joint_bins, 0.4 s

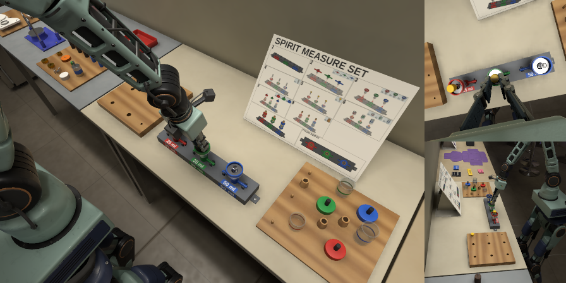R joints 23 17 0 136 29 14 -43, 409 -129 969, 28 1 -96, -14 -99 -5, 20. Torso joints 422. Base. Camera 49 -462 1587, 49 38 -78, 55 -83 -6

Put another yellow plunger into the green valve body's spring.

128 128 128 128 128 128 128 60 128 128 128 128
